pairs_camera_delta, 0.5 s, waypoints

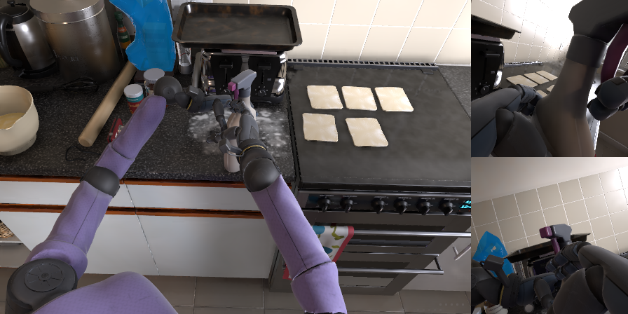R -30 -81 783, -69 -17 70, 51 -81 30, 83, tips 17 -11 104, 26 88 107, 7 88 107. L 11 -88 881, 62 78 4, -66 55 -51, 83, tips 19 13 104, 26 -91 106, 7 -92 106. Camera 747, 2 -66 -75

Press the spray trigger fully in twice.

R: position x=-24 y=+14 z=-31 rotation rx=-0.7 ry=+0.1 rz=+0.5 thumb thumb_x=+0 thumb_y=+0 thumb_z=+0 index index_x=+0 index_y=+10 index_z=-2 middle middle_x=+0 middle_y=+11 middle_z=-2 | L: position x=+0 y=+0 z=+1 rotation rx=+0.5 ry=-0.1 rz=+0.3 grip=-9 thumb thumb_x=-6 thumb_y=-24 thumb_z=+3 index index_x=+1 index_y=+33 index_z=-1 middle middle_x=+1 middle_y=+21 middle_z=+1
